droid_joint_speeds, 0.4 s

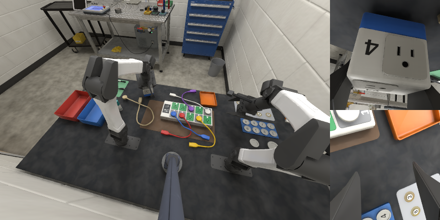R joints -12 -14 125 50 72 82, 347 -266 117, 37 23 -90, 93 -6 37, 75. L joints 11 11 109 34 109 32, 444 262 59, 46 24 -85, -44 90 2, 71. Camera -91 15 633, 54 12 -83, 21 -98 0

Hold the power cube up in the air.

[1.00, 0.01, -0.18, -0.17, 0.58, -0.22, 0.00, 0.43, 0.04, 0.04, 0.13, 0.19, 0.58, 0.15]
